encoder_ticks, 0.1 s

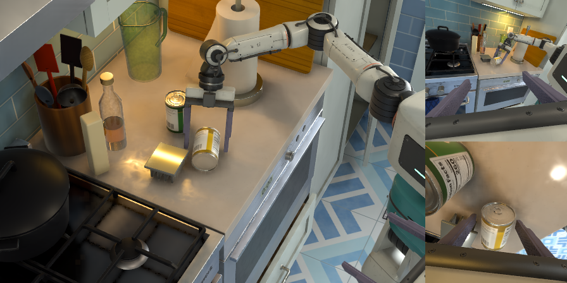R joints 92 100 -94 87 -69 77 -69, 377 -557 35, 28 30 -91, -79 61 -4, 97. L joints 36 35 -6 128 -74 78 0, 360 52 259, 6 -96 -28, -93 -16 33, 128. Torso joints 372. Camera 1087 623 1399, -38 -61 -70, -85 53 0
3100,3185,979,3041,1264,2919,1267,97,2457,2451,1977,3502,1211,2940,2045,128,372

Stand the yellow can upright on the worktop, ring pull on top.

3094,3179,971,3038,1268,2908,1259,57,2457,2451,1977,3502,1211,2940,2045,128,372
